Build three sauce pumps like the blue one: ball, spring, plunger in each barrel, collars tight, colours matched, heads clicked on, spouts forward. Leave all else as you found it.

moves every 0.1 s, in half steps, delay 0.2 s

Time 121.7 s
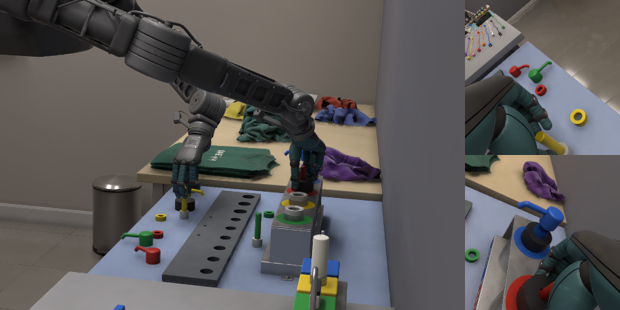C513 R547607648500600500562500579042t516517624i524573625m506574625r490543556e470528572 L478622667500600500530500595025t515473624i524433626m506433625r490460566e452551768

R500506496500562500500
R500506496500570500500
R500504496498580500500
R500504498498590500500
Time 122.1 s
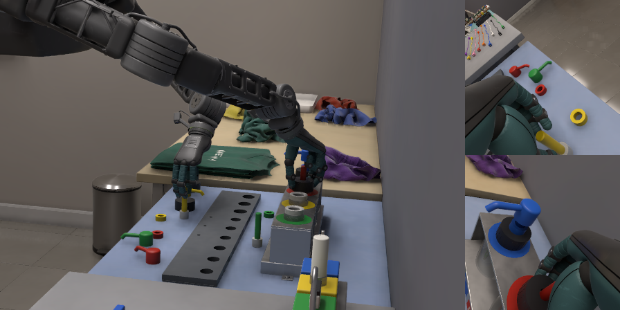C513 R547607648500600501586500551042t514517624i524573625m506574625r490543556e468530571 L478622667500600500530500595025t515473624i524433626m506433625r490460566e452551768

R500504498500598500500
R498502498500602500500e504520583
R498502498498604500500
R496502500498586500500
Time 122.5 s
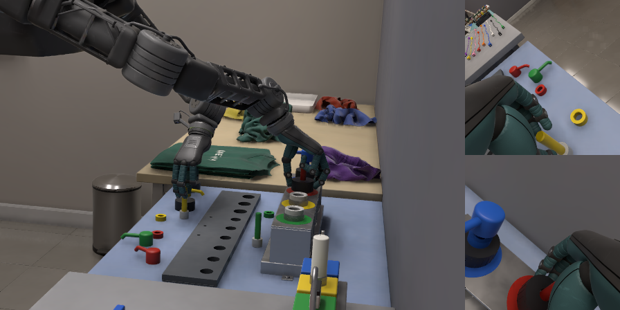C513 R547607648500600501598500480042t514517624i524573625m506574625r490543556e468536584 L478622667500600500530500595025t515473624i524433626m506433625r490460566e452551768

R496502500500560500500
R496502500500534502500
hold
hold
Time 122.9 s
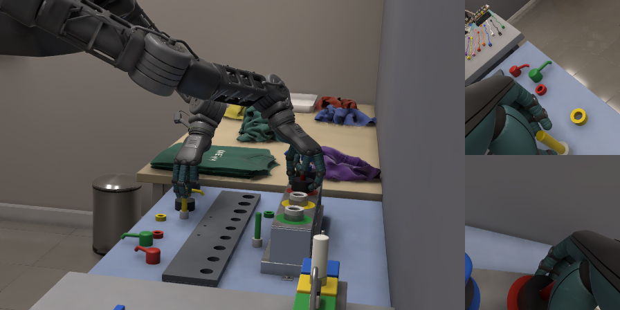C513 R547607648501600501575500434042t514517624i524573625m506575625r490543556e468537597 L478622667501600500530500595025t515473624i524433626m506433625r490460566e452551768

R496502502500500500500
hold
Rt506544484i497479494m500478492
R496502500t502522496i499489498m500489497
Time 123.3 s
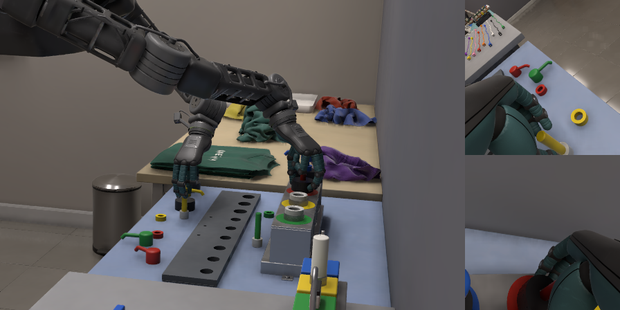C513 R547607648501600501571500429042t514517624i524573625m506575625r490543556e468537600 L478622667501600500530500595025t515473624i524433626m506433625r490460566e452551768

R496500500t500499500i501500500m499500500
Rt499498500i500502500m499502500
Rt499496500i499504500m500504500
R498500500500498500500t500490499i499510499m500510499r500499503
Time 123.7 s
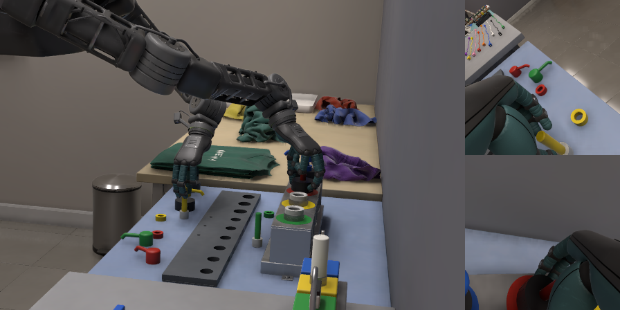C513 R547607648501600501570500429046t514515625i525575626m506576626r490543556e468537600 L478622667501600500530500595025t515473624i524433626m506433625r490460566e452551768

R500500500500496500500t500493500i499511500m501510500r500498506
R500500500500490500500t501497500i500505500m500504500r500497507
R500500500500482500500t501502500m500499500r500498506
R500500498500468500500i500498500e505496458
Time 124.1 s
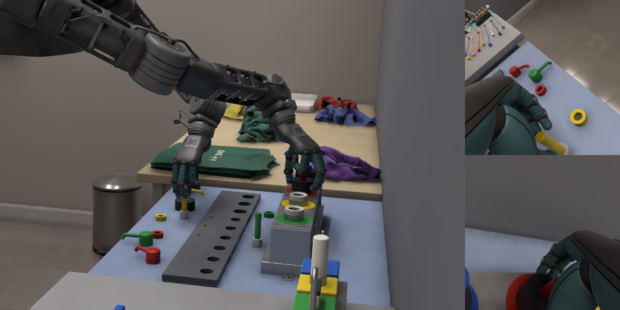C513 R547607648501600501571500430063t514507624i524584625m506585625r490542559e468537599 L478622667500600500530500595025t515473624i524433626m506433625r490460566e452551768

R500500500500448500500r500500502
R502500500500428500500
R500500500500408500500e498488412
R500500500500398500500r500500501
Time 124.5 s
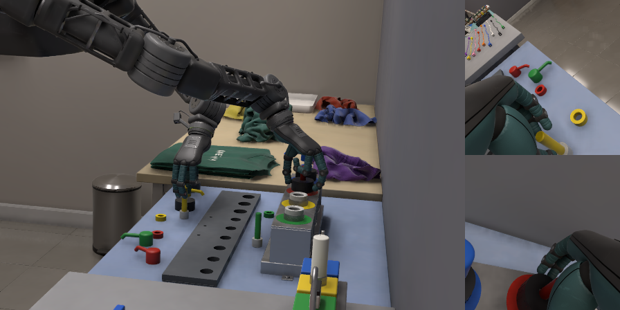C513 R547607648501600501586500449061t515509624i524584625m506584625r490540565e468537591 L478622667500600500530500595025t515473624i524433626m506433625r490460566e452551768

R500500498500398500500
R500500500502406500500e499474452
R500498502502420500500
R502498500502430500500
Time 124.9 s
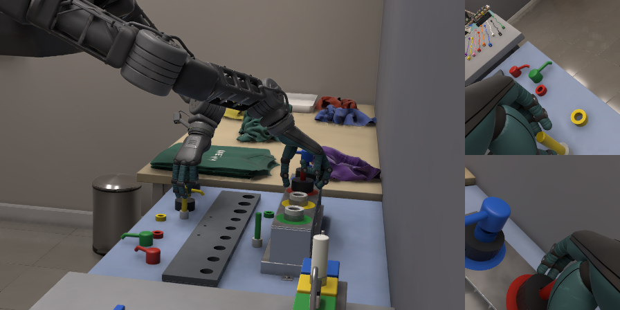C513 R547607648500600500597500526060t515509624i524584625m506584625r490540566e468532572 L478622667501600500530500595025t515473624i524433626m506433625r490460566e452551768

R500500500502436502500e508482501
R502500498500440500500
R504498500500442500500
R500500502500442500500
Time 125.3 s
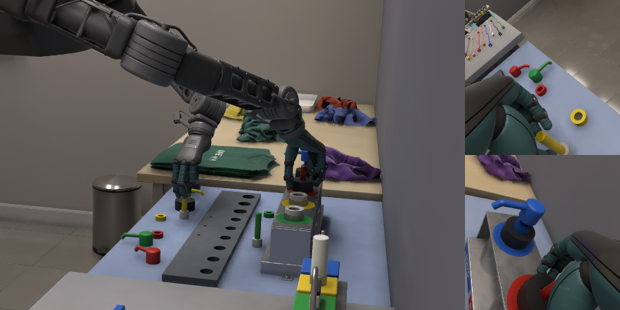C513 R547607648500600500572500570060t515509624i524584625m506584625r490540566e469529571 L478622667500600500530500595025t515473624i524433626m506433625r490460566e452551768

R498500502500440500500
R498500500500436500500
R500500500500434500500
R502500502500440498500
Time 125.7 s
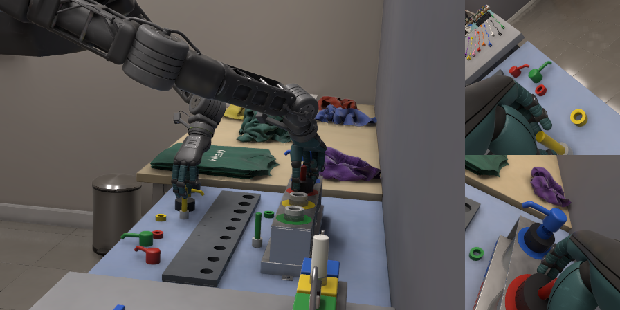C513 R547607648500600500536500593060t515509624i524584625m506584625r490540566e469533580 L478622667500600500530500595025t515473624i524433626m506433625r490460566e452551768

R500500502500454498500
R498500498498466500500
R498500498498480500500
hold
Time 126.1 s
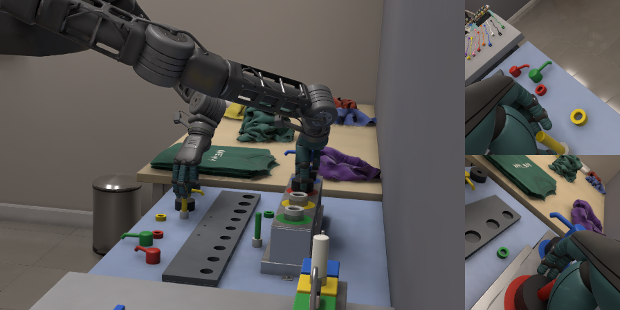C513 R547607648501600501501499600060t515509624i524584625m506584625r490540566e471532594 L478622667501600500530500595025t515473624i524433626m506433625r490460566e452551768

R500500494
R500500494
R502500498500500500500
hold
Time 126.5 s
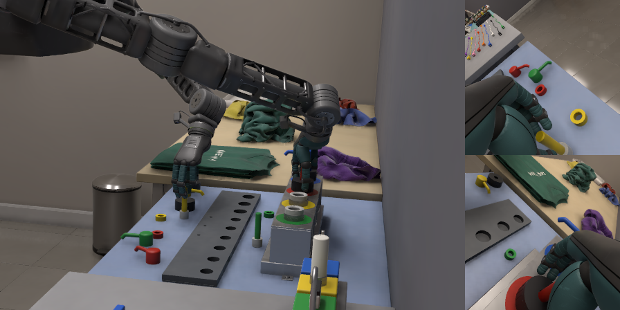C513 R546607648500600500492500600060t515509624i524584625m506584625r490540566e471529605 L478622667500600500530500595025t515473624i524433626m506433625r490460566e452551768

R500500500
Rt500504500i500496500m500496500
Rt500506500i500495500m500495500
Ri500495500m500495500
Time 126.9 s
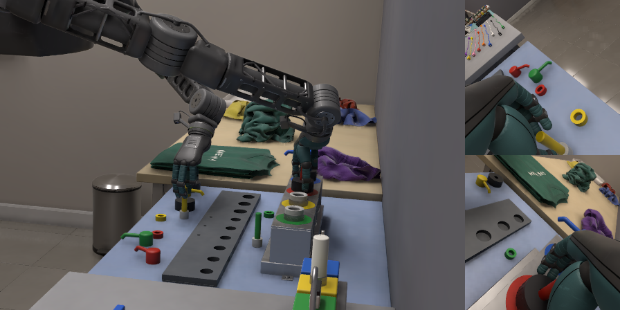C513 R547607648500600501492499600060t515509624i524584625m506584625r490540566e471528605 L478622667500600500530500595025t515473624i524433626m506433625r490460566e452551768

Rt500504500i500495500m500495500
R498502500t500499500i500495500m500495500
Rt500499500i500495500m500495500e499500508
Ri500498500m501500500
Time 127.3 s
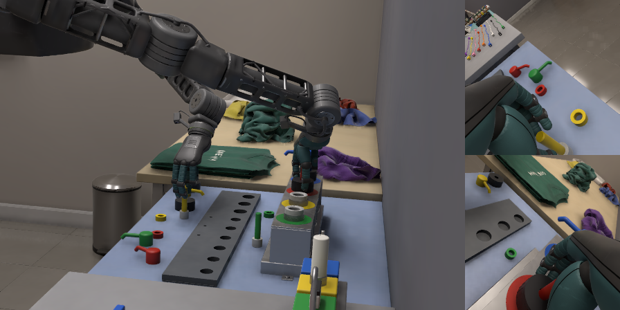C513 R547607648501600501492499600049t515514624i524578625m506578625r490540566e471528605 L478622667500600500530500595025t515473624i524433626m506433625r490460566e452551768

R500500500t501514499i499494499m500494498r500500499
Rt502532493i499486497m500486495r500500497
Rt504545485i498478494m499479492
Rr500500497
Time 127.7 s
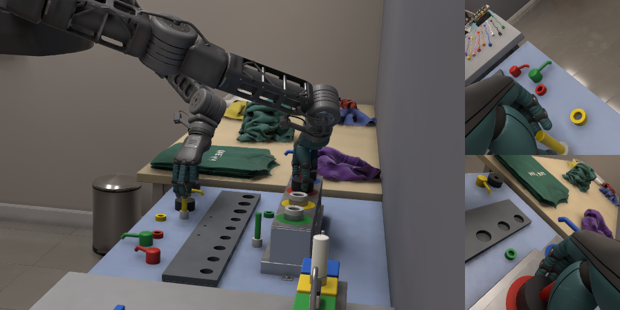C513 R546607648500600501492499600046t515514624i524575625m506575625r490540566e471528606 L478622667501600500530500595025t515473624i524433626m506433625r490460566e452551768

Rt504544484i497476493m499477492r500500497
hold
Rt503539487i498479494m500479493r500501497
R502500500t502532491i499483496m501483495
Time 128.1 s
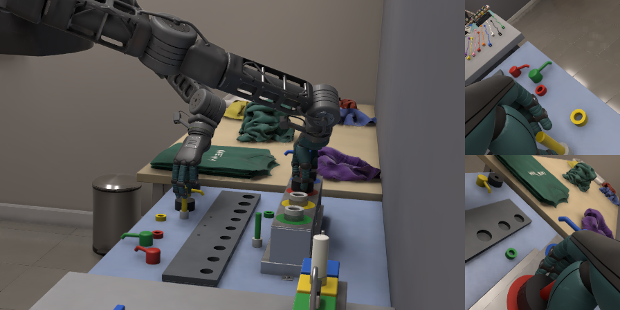C513 R546607648500600501492500600043t515517624i524574625m505575625r490540562e471528606 L478622667500600500530500595025t515473624i524433626m506433625r490460566e452551768

R504500500500502500500r500501497e499504484
R504500500500508500500t502535490i498482496r500501497e505514458
R502502500500518500500t502539487i497480495m499480493e504520418
R502502500500528500500t503543485i497478494m498478492r500501498
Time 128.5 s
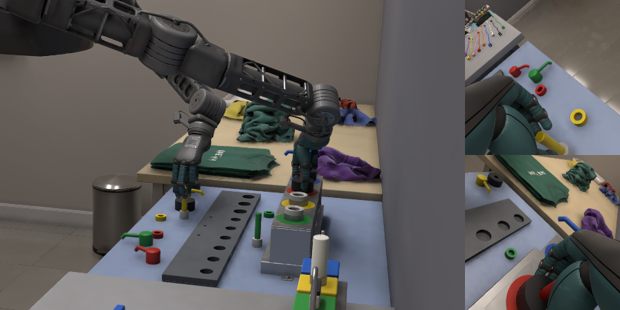C513 R547607648501600500492500600043t516516624i525574625m507574625r490541559e471529605 L478622667500600500530500595025t515473624i524433626m506433625r490460566e452551768

R502502498500544500500t503545483i497477493m498477492r500501499
R502504498500560500500
R502502498502566500500
R502502498502562500500
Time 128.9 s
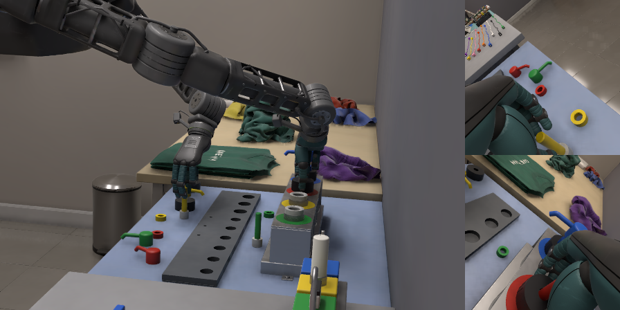C513 R547607648500600499512501599042t516517624i525573625m506574625r490543556e470532587 L478622667500600500530500595025t515473624i524433626m506433625r490460566e452551768

R502504498500560498500
R500504498500558500500
R500504498502558500500e496496478
R500506498500558500500e489524489
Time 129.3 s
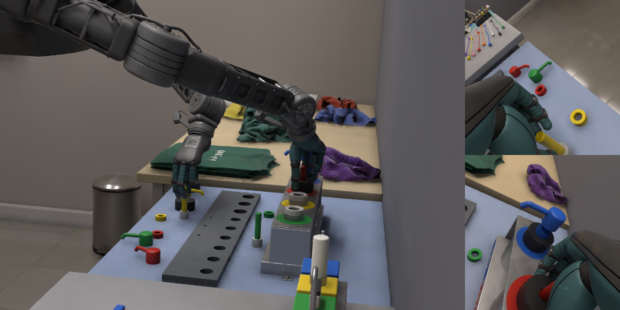C513 R547607648500600500555500584042t516517624i525573625m505574625r490543556e469530573 L478622667500600500530500595025t515473624i524433626m506433625r490460566e452551768

R498506498500558500500
R498506496500566500500
R500504496500576500500
R500504498498586500500
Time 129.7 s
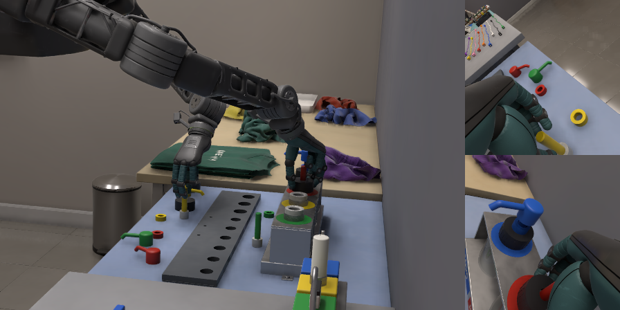C513 R547607648500600501587500550042t515517624i525573625m505574625r490543556e468532571 L478622667501600500530500595025t515473624i524433626m506433625r490460566e452551768

R500504498498596500500
R500504498498602498500e503522576
R498502498500604498500
R498502498500596500500
